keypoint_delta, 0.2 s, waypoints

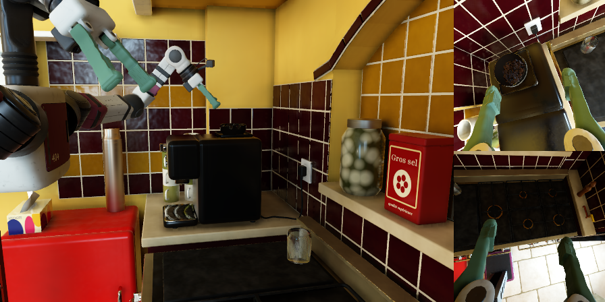R -137 -25 482, 61 79 -10, -17 0 -99, 100. L -47 15 1227, 63 75 18, 13 13 -98, 100. Camera 1409, 0 16 99, 100 0 0

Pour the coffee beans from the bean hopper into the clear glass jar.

R499500499 L530518503524486525476504515
